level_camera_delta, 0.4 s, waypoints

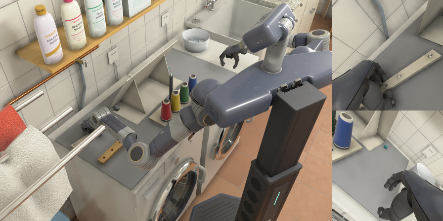R 351 1117 1513, 0 100 0, -89 0 45, 48, tips 15 15 124, 24 78 125, 7 79 126, -9 40 66, -22 39 60. L -347 1224 1098, 0 100 1, 72 0 -69, 10, tips 17 -29 106, 18 -64 108, 6 -44 74, -10 -40 66, -21 -39 60. Base. Camera 1229, 0 70 72, 100 0 0

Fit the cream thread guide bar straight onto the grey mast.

R500500501500502500501t500500500i500500500m500501500r500500499l500500500 L502477501499500500490t501491497i502511496m500500495r500500495l501500496 B500500500
